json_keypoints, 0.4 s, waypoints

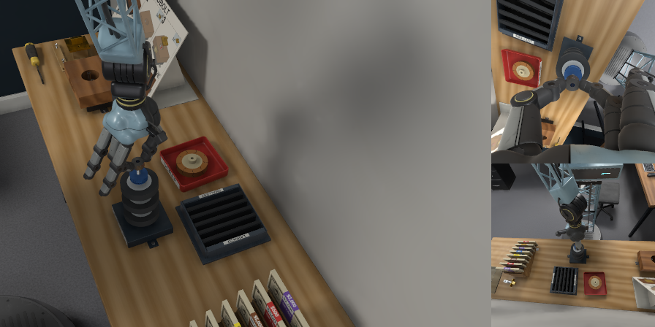R 526 -9 1041, 1 0 -100, -96 -28 -1, 21, tips 0 -24 175, 30 105 172, 0 20 177, -30 105 172. Camera 297 -812 1944, 37 57 -74, 89 -45 9
{"arm": {"points": [524.9, -9.5, 1161.0, 545.6, -3.5, 1041.2, 506.5, -14.7, 1040.8], "thumb": [0.0, -24.3, 175.3], "index": [30.3, 105.4, 172.0], "middle": [0.0, 19.6, 177.4], "ring": [-30.3, 105.5, 171.9]}}

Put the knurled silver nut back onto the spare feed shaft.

{"arm": {"points": [524.6, -9.3, 1157.5, 537.5, -4.9, 1037.6, 513.0, -12.5, 1037.4], "thumb": [0.0, -6.9, 168.2], "index": [30.3, 108.1, 170.1], "middle": [0.0, -7.9, 164.9], "ring": [-30.3, 108.1, 170.1]}}
